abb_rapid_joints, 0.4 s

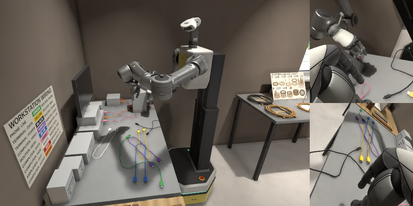R joints 0 24 -13 134 -130 93 142, 345 -107 142, 8 -2 -100, 26 97 1, 12, tips 15 31 134, 16 71 135, 7 46 80, -11 43 71. L joints 64 61 -57 123 113 -69 -57, 486 113 283, 8 -5 -100, 57 82 0, 19, tips 15 -26 134, 16 -76 135, 7 -47 80, -11 -43 71. Torso joints 788. Base. Camera 510 1272 776, -13 -90 -42, -99 14 1
T_ROB_R: MoveAbsJ [0.1,23.5,-12.7,133.9,-130.1,93.4,141.8], vmax, fine, tool0;
T_ROB_R: g_MoveTo 12.1;
T_ROB_R: Set_thumb [15.3,30.5,134.1];
T_ROB_R: Set_index [16.4,71.3,135.1];
T_ROB_R: Set_middle [7.0,46.4,79.8];
T_ROB_R: Set_ring [-10.6,43.3,71.2];
T_ROB_L: MoveAbsJ [64.1,60.8,-57.4,123.1,113.4,-68.6,-57.1], vmax, fine, tool0;
T_ROB_L: g_MoveTo 18.9;
T_ROB_L: Set_thumb [14.6,-26.2,134.0];
T_ROB_L: Set_index [16.3,-75.7,135.5];
T_ROB_L: Set_middle [7.0,-46.9,80.2];
T_ROB_L: Set_ring [-10.8,-43.3,71.1];
Set_torso [787.8];
Set_base [0.0,0.0,0.0];

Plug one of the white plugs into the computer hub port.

T_ROB_R: MoveAbsJ [0.1,23.5,-12.7,134.0,-130.1,93.4,141.9], vmax, fine, tool0;
T_ROB_R: g_MoveTo 12.4;
T_ROB_R: Set_thumb [14.9,30.0,134.3];
T_ROB_R: Set_index [16.7,71.4,135.0];
T_ROB_R: Set_middle [6.9,46.6,79.2];
T_ROB_R: Set_ring [-10.6,43.3,71.3];
T_ROB_L: MoveAbsJ [64.1,60.8,-57.4,123.2,113.3,-68.5,-57.0], vmax, fine, tool0;
T_ROB_L: g_MoveTo 18.5;
T_ROB_L: Set_thumb [15.0,-25.5,134.2];
T_ROB_L: Set_index [15.8,-75.8,135.4];
T_ROB_L: Set_middle [6.8,-46.9,80.1];
T_ROB_L: Set_ring [-11.0,-43.2,70.5];
Set_base [-1.0,94.0,-0.1];
